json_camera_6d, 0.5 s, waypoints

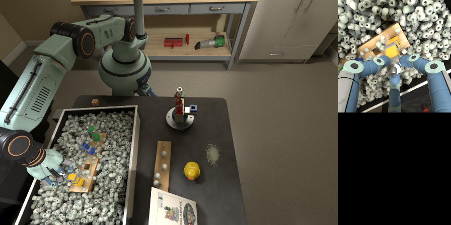R -382 222 616, 5 59 80, -91 36 -21, 19, tips 0 -17 146, 15 9 146, -15 9 146. Base. Camera 802, -5 -59 -81
{"arm": {"position": [-0.382, 0.222, 0.616], "rotation": [0.418, 0.719, -0.556, -0.907, 0.362, -0.214], "gripper": 0.019, "thumb": [0.000, -0.017, 0.146], "index": [0.015, 0.009, 0.146], "middle": [-0.015, 0.009, 0.146]}, "base": [0.000, 0.000, 0.000]}

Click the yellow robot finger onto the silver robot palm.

{"arm": {"position": [-0.385, 0.197, 0.583], "rotation": [0.417, 0.718, -0.557, -0.907, 0.361, -0.214], "gripper": 0.003, "thumb": [0.000, -0.008, 0.142], "index": [0.005, 0.002, 0.141], "middle": [-0.004, 0.001, 0.140]}, "base": [0.000, 0.000, 0.000]}
